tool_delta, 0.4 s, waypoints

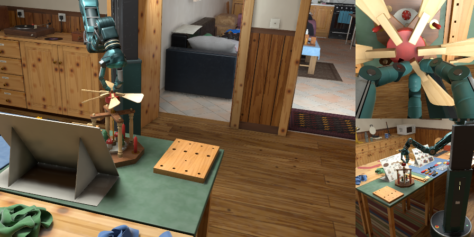R -235 444 1352, -6 100 2, -66 -5 75, 11, tips 0 -13 152, 15 8 153, -10 6 151. Base. Camera 1502, 2 38 92, 100 -5 0

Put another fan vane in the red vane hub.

R500500503500500500489t500501500i494497497m501499500 B500500500
